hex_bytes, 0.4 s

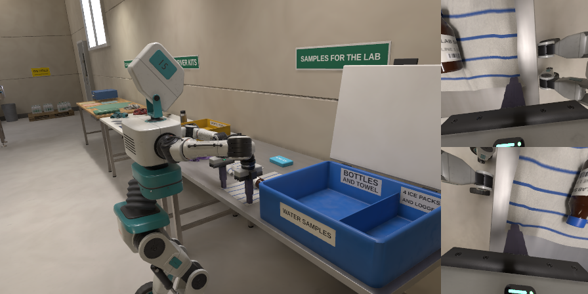R 92 673 1373, 0 100 0, 85 0 53, 0. L -29 673 1571, 0 100 0, -85 0 -53, 0. Base. Camera 687, -2 28 96, 100 7 0

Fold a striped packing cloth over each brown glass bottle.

80584F800800800800FF27FE7AE800800800800FCD800800800
